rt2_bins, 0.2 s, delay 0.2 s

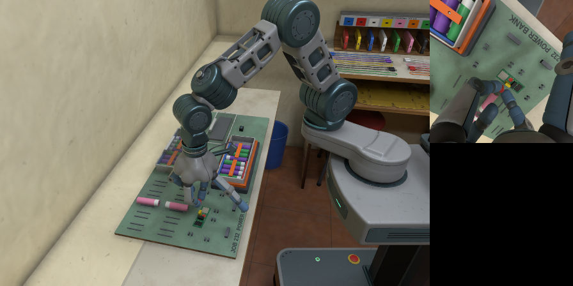R 534 71 57, 0 0 -100, 39 92 0, 5, tips 0 -12 158, 126 0 136, 0 12 158, -20 0 125. Base. Camera 458 687 686, 4 -81 -59, -100 -2 -3

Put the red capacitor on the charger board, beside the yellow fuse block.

0 128 129 128 128 128 129 255 128 128 128 128 128 128 128 128 128 128 128 128 128 128 128
